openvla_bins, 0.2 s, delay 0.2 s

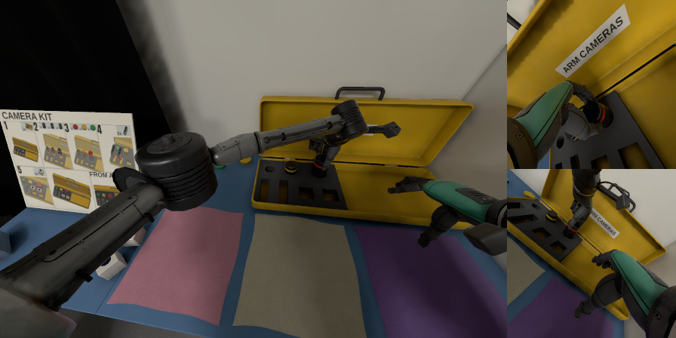R 342 98 373, 1 56 83, -3 -83 56, 96, tips 15 -12 123, 21 106 124, 4 106 125, -13 107 122, -28 104 102. L 226 -27 550, 2 72 69, -13 68 -72, 43, tips 15 -19 124, 24 -76 125, 7 -77 125, -10 -43 56, -22 -42 50. Base. Head 8 30. Camera 1207, -3 -73 -69

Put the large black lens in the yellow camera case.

128 128 128 128 128 128 255 128 128 128 128 128 128 128 128 128 128 128 128 128 128 128 128 132 132 128 128 128 75 128 128 128 128 128 128 128 128 128 128 128 128 128 128 128 128 128 128 128 128
